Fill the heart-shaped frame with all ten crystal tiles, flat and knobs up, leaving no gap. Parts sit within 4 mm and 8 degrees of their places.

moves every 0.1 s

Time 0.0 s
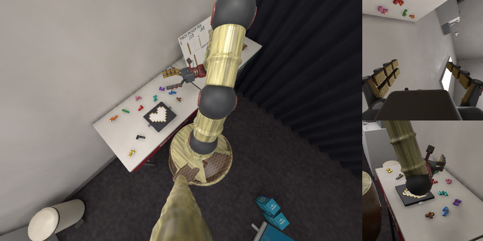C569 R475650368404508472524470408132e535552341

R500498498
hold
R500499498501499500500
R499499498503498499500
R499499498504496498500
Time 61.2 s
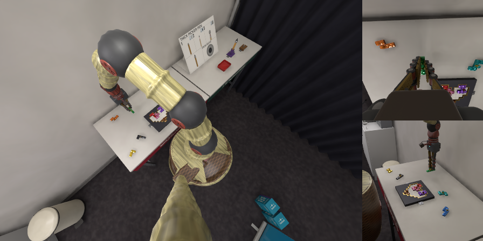C569 R406706353499600501574500567011e465559315

R553498492499537499500
R554499491499537499500
R555499491500537499500
R554499492500537499500
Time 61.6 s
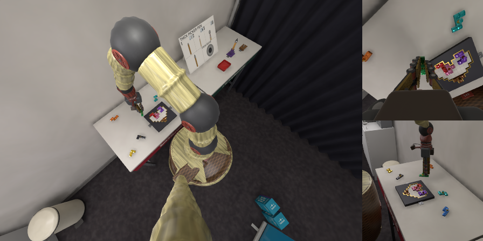C569 R428706349499600500598501518011e477552312

R554499491500537499500
R554498491500537499500
R554499491500537499500
R553499492500536499500
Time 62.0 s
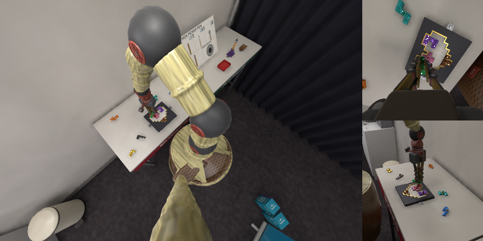C569 R451706346499600500593501462011e488546310

R550501492500533499500
R540504494500527499500
R530508495500521499500
R517509498500512499500
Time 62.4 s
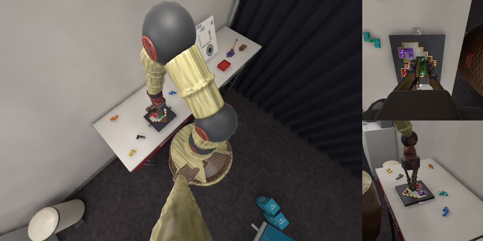C569 R466709343500600500572500431011e496545310

R509509499500505499500
R504507499500502500500
R502504499
hold
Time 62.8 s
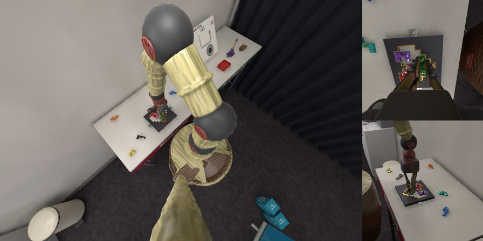C569 R468712343500600500570500429011e495546312

R501499500
hold
hold
hold
R501498500
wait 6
R501499500
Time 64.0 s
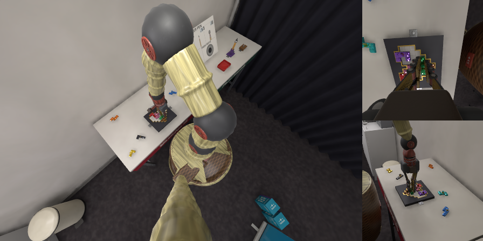C569 R468712343500600500570500429011e495546312

R501501500
R501502500
R501502499
R501502499
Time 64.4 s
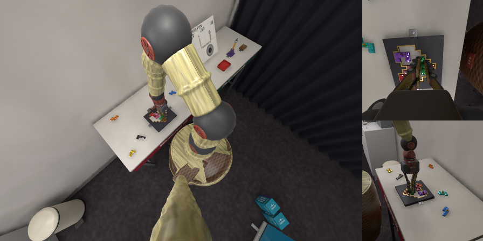C569 R468713343500600500570500429011e494547313

R501503500
R502503500
R503502500
R502501500
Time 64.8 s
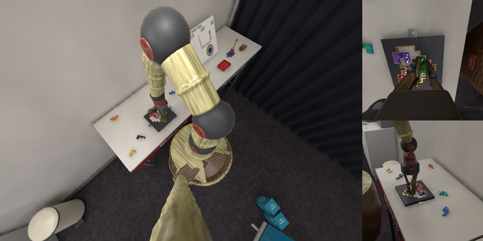C569 R468715343500600500570500429011e493548314

R502500499
hold
R501500500
R501500500
hold
R501500500500500500510
